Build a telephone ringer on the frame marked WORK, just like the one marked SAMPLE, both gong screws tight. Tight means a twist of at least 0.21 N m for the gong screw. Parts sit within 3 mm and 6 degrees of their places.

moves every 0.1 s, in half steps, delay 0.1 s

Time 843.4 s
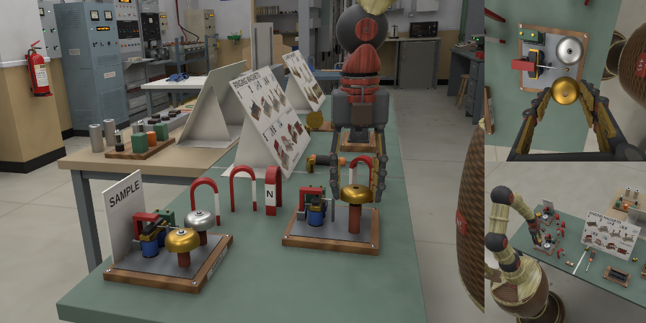C518 R548573429500600499599500488056e595410427

hold
R500504502
R500510502502500500500
R502516502
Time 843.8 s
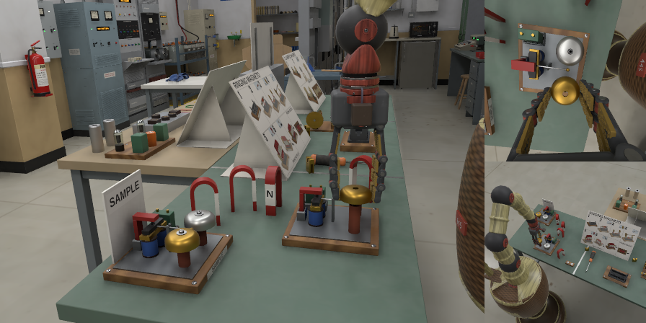C518 R548573430500600499599500488056e595410427

R502516502
R504518501
R504516501
R504512501
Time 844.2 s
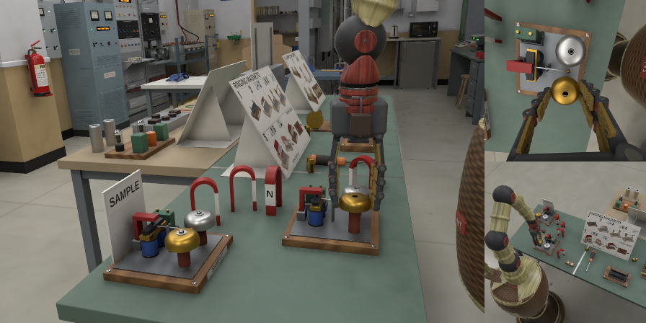C518 R548577430501600500599499488056e591412427

R502508502
R500506502
R502506502
hold
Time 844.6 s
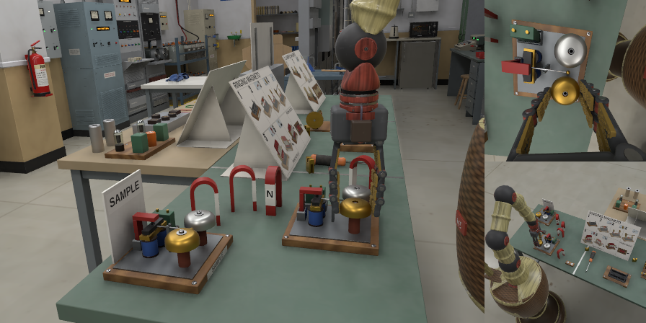C518 R548580430501600500599499488056e589414428

R502498502
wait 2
R502498502500500500510
R502498502500500500509
hold
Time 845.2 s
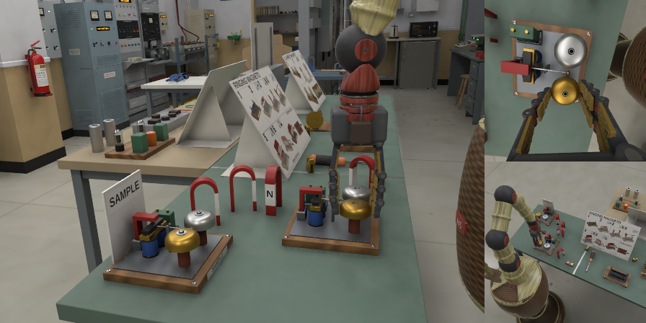C518 R548580430501600500599499488056e589414428

hold
hold
hold
hold
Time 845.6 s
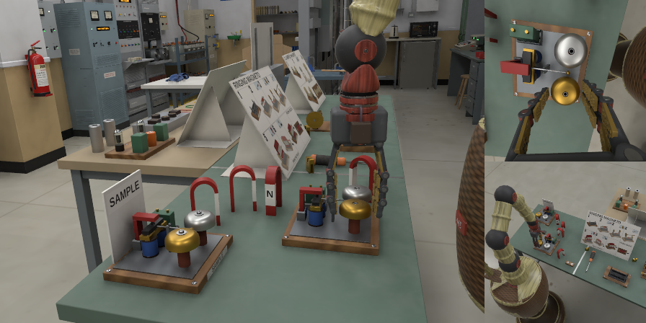C518 R548580430501600500599499488065e589414428

hold
R502484502
R502472502
R500464502
R504468501
R502480502
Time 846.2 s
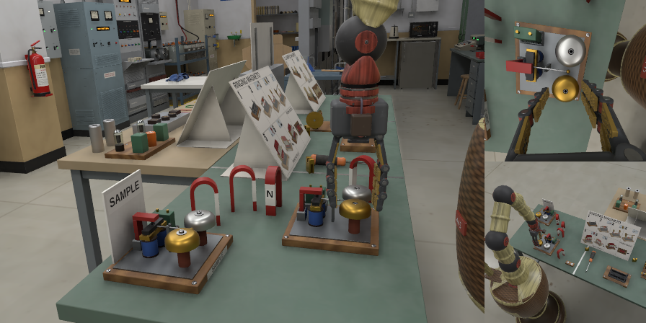C518 R548576430500600500599500488065e592412427

hold
hold
hold
hold
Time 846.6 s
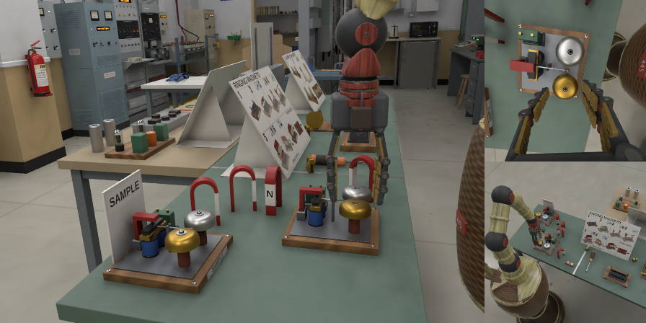C518 R548574430501600500599499488065e593411427

R504480501500500502460
R505462503500502502460
R510442520500504500460
R523438544
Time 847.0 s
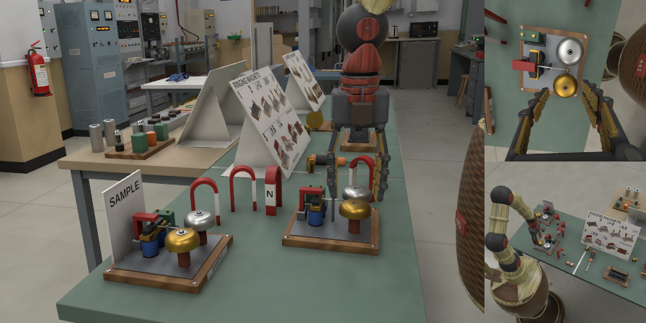C518 R548571430500600501599500488065e597409427

R538452580500506500460
R550472606500508500462
R557490621500508498500
R558496625500508498500
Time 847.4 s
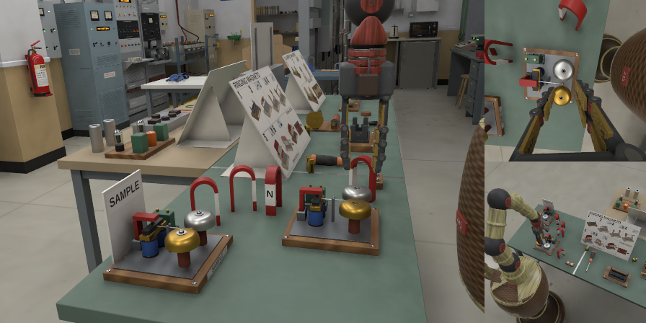C518 R554562443499600500599500484036e608403432

R559498625502508498500
R559498625504508499500
R559500625504506499500
R559508623504506497500
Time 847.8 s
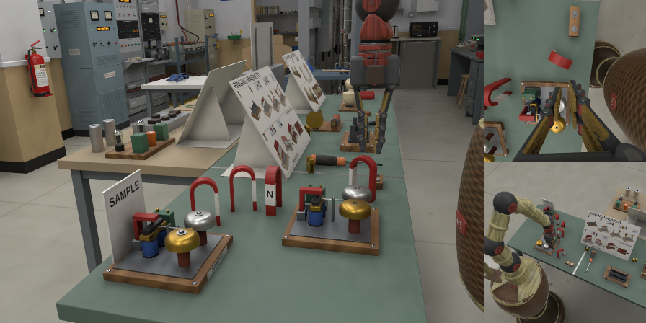C518 R565561468500600499598500479015e613403441

R556528617504508497500
R549550602504508497500
R533572565502506498500
R516582527502506498500
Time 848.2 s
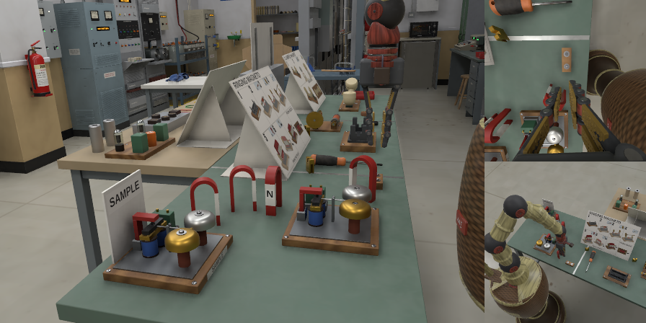C518 R576567491500600499597500474015e612407454

R505570503504504499500
R502546498
R502520498
R504508497
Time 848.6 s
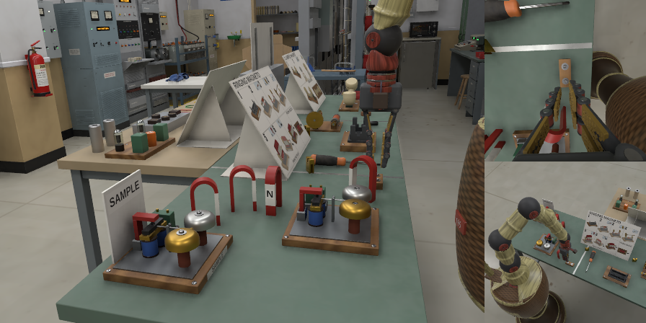C518 R578580495500600499596499471015e606415464

hold
hold
hold
hold
R502496498
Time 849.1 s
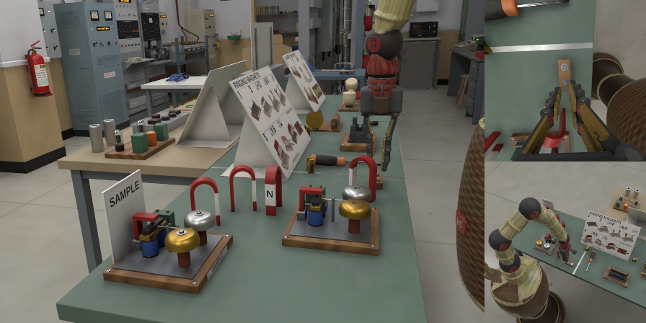C518 R578582494500600500596500471015e605416465

R501496496
hold
hold
hold
R502510498
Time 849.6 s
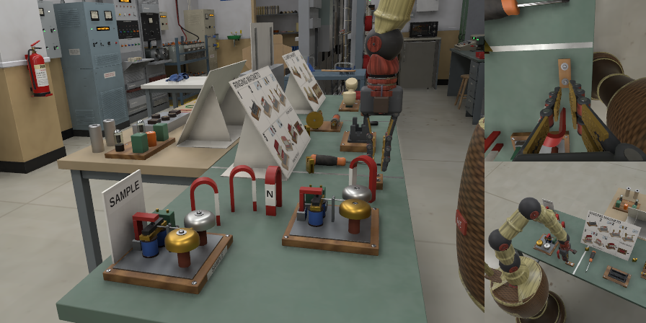C518 R578582494500600500596500471015e605416465

R502522500
R502532500
R502532500
R504528497
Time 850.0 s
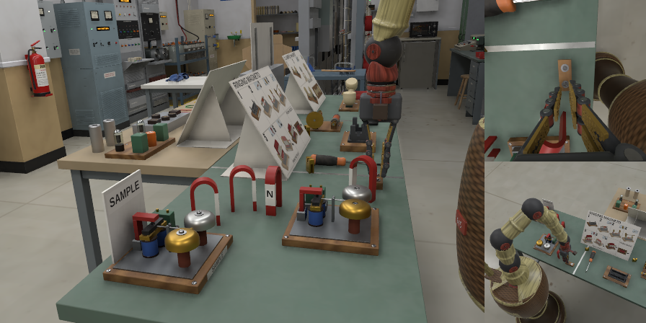C518 R578587494500600499596499471015e603419467

R504518497
R502508498
hold
hold
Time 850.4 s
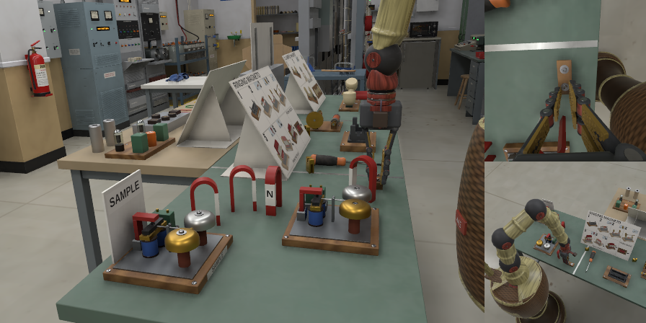C518 R578590494500600500596500471015e601422470

R502500498500502500492
R502500498500502500492
R502500498500500500492
hold
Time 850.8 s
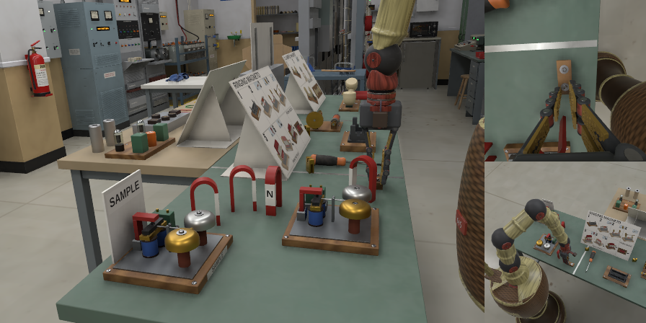C518 R578590494500600500596500471015e600422470

hold
R502500498500500500489
hold
hold
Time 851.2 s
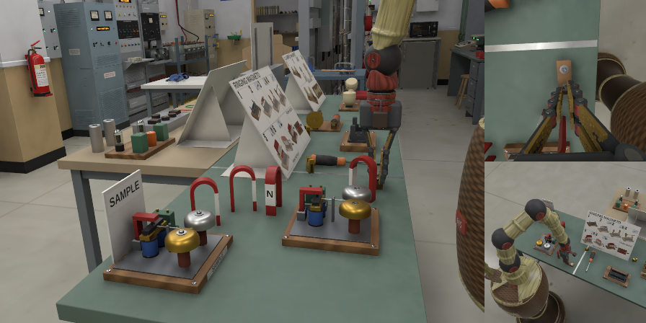C518 R578590494501600500596499471008e600422470

hold
hold
hold
hold
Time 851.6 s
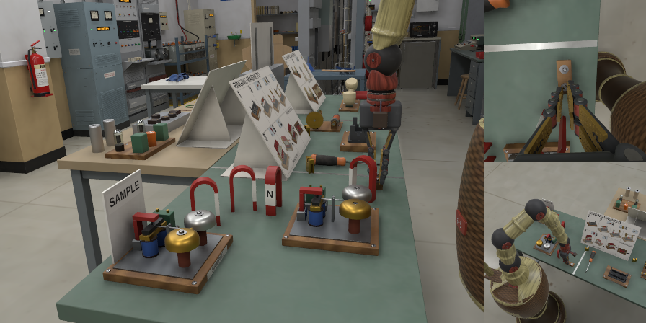C518 R578590494501600500596499471008e600422470

R502488500
R502474500500498502500
R502456500500492502500
R503444495500482500500
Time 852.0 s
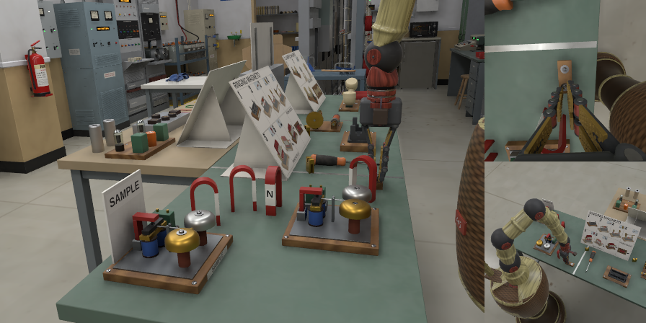C518 R578588495500600500596500471008e602420469

R501422496500468498500
R496404491500456498500
R485396466500448500500
R473406436498442500500
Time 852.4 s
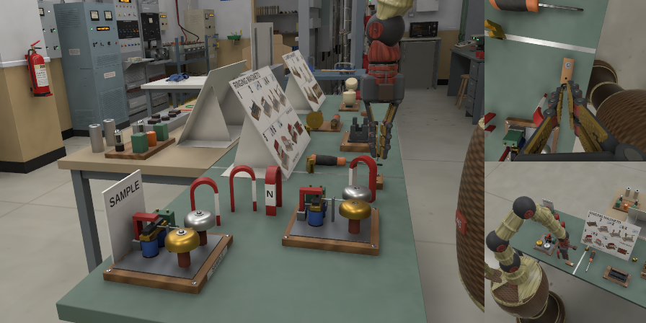C518 R577572493500600501600500495008e609411460

R459436408498440498500
R448464392498438498500
R444488383498438498500
R444494381496438501500
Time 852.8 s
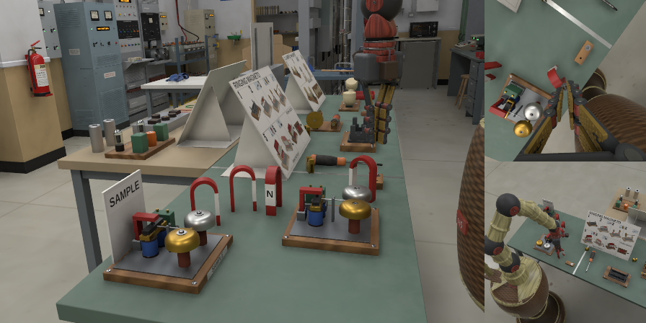C518 R569561475501600501593498536008e614403445

R448502380496440501500
R451508385496442503500
R459526408496448501500
R471540434494456501500
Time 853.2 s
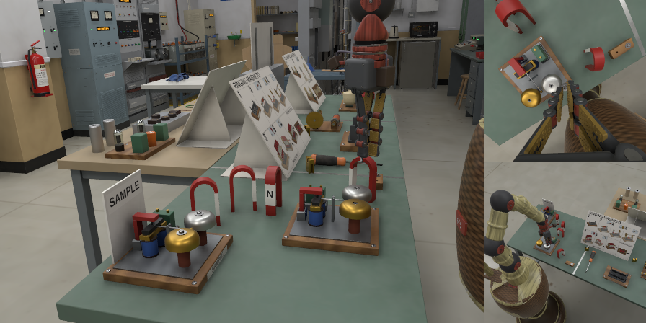C518 R558562453501600502572498570008e610403436

R485544466494468501500
R496536489496480503500
R504520501
hold
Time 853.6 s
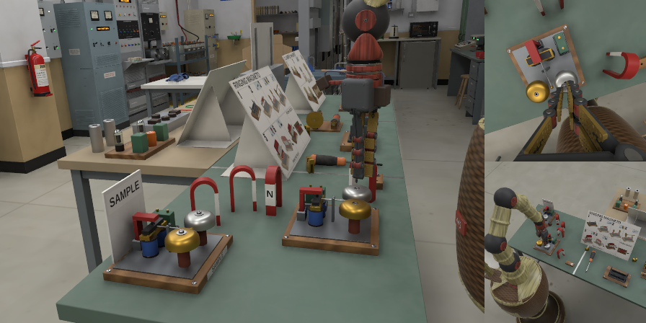C518 R554570447501600500556500583008e601407435

R504498499
hold
hold
hold
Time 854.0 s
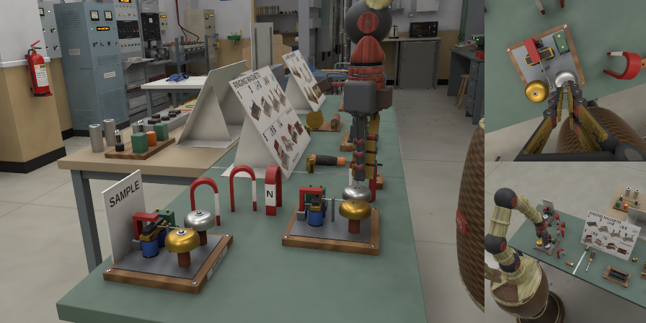C518 R555570446500600500556500583008e601407435

hold
hold
hold
R505498505
hold
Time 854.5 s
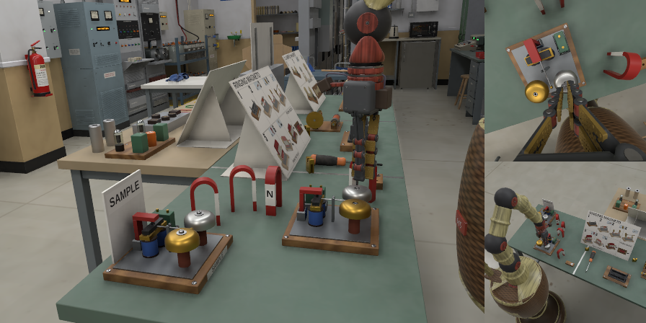C518 R555570446500600500556500583008e601407435

hold
hold
hold
R502500502502490500500
R502502502502482500500
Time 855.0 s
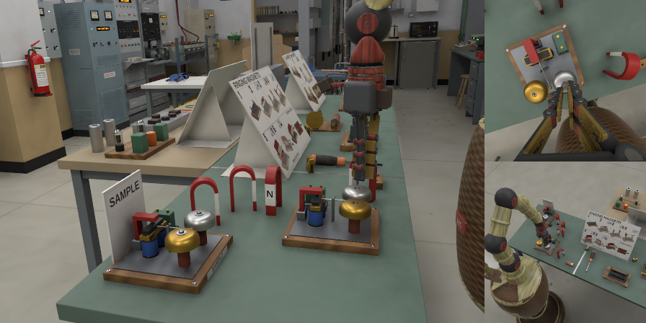C518 R555570447500600500556500583008e601407435

R504504501502480502500
R502504502502486502500
R502502502500492502500
R502502502
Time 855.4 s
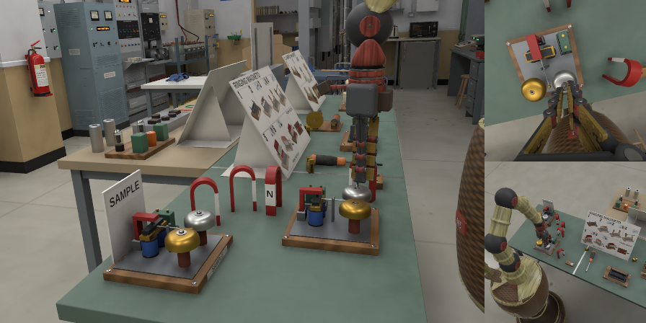C518 R555572447500600501546499589008e600408435

R502502502
R502504502
R502504500
R502506500
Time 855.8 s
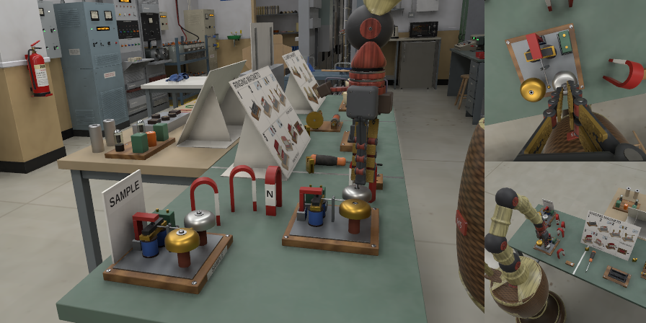C518 R555573447500600501545499589008e599409435

R502506500
R502506502
R502504502
hold
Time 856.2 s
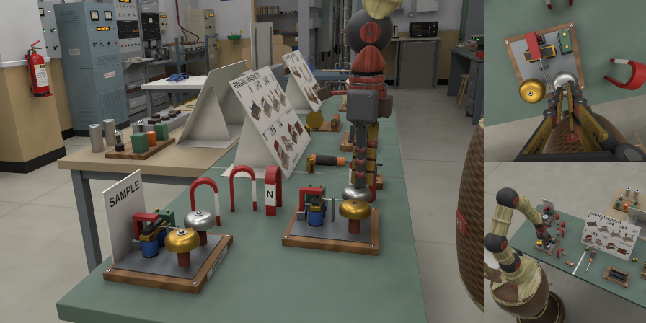C518 R555574447500600501545499589008e598410436

hold
R500498500500528500500
R500498498500558500500
R497498496500588500500
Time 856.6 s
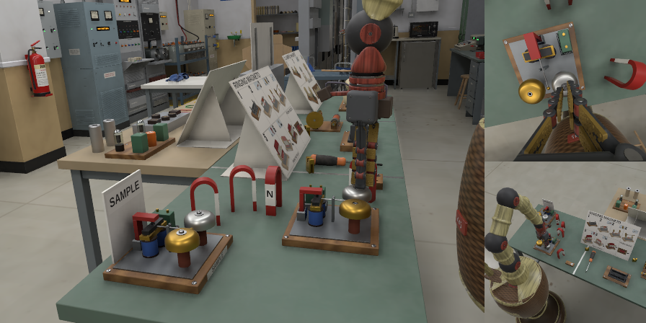C518 R555575447500600501546499589008e597410436

R495498497500606500500
R495498497500616500500
R494498499498618500500
R494498501498618502500
